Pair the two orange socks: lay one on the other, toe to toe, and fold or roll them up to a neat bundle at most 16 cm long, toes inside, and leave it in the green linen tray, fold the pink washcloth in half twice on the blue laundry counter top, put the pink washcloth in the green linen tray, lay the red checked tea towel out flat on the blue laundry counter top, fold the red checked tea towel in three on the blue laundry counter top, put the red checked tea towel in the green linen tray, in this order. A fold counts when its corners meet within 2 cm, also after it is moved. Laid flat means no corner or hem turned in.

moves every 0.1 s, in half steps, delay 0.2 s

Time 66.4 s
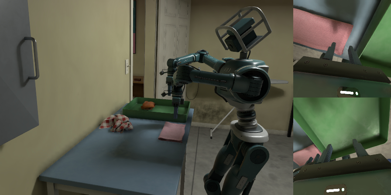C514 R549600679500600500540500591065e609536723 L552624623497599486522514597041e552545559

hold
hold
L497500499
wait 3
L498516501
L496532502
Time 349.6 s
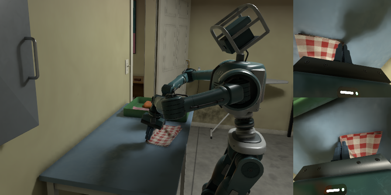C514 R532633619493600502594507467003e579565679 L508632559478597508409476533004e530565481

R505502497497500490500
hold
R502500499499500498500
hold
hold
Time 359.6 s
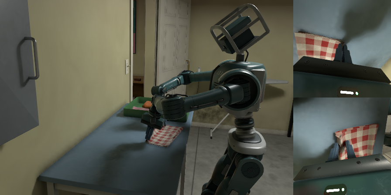C514 R531634614517598493593482467023e572568672 L508632559478597508409476533004e530565481

R502506499502500508500
R502506499502500508500
R500508500502500508500
R500508500504500507500
R502508499503500505506
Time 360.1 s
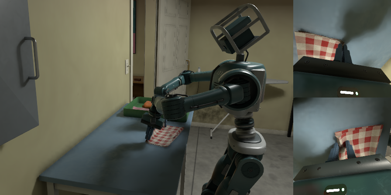C514 R531635614510599496594489466023e573568673 L508632559478597508409476533004e530565481

R504504498502500504500e502494504
R506504499501500502512
R506504499501500502500
R508504498500500500517
R508504498500500500500
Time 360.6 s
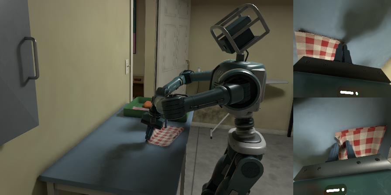C514 R532636614505600498594494466024e574568673 L508632559478597508409476533004e530565481

R506502499501500502511
R506502499
R504502500
R504502500
hold
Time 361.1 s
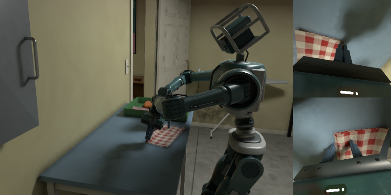C514 R534636613504600499594496466046e574568674 L508632559478597508409476533004e530565481

hold
hold
R501488502
R500476504499502498497
R497480511498508496500
R499492516497512495500
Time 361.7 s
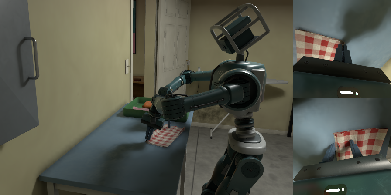C514 R534635613504600499594495466046e575567674 L508632559478597508409476533004e530565481

R499502519497514495500
R498510517497512495500
R498518510498506496500
R500524504
R500518500
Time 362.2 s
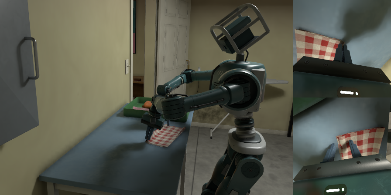C514 R534634617508600496590491457043e577567676 L508632559478597508409476533004e530565481

R500508500500500500495
R502508499
R505508497499500498490
R511508494
R512508494499500498490
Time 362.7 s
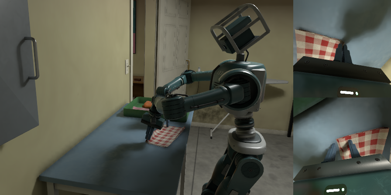C514 R533636618508600496590491456038e577568676 L508632559478597508409476533004e530565481

R512508494499500498490
R510508497500500500496
R510506497505500509500
R508506498510500520495
R508504498512500523500
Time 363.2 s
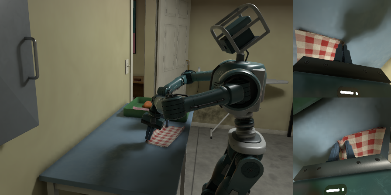C514 R535636617507600496589491456021e577568677 L508632559478597508409476533004e530565481

R506504499512500523494
R508506498509500518500
R506506499506500512497
R506508499506500511500
R506508499506500511500
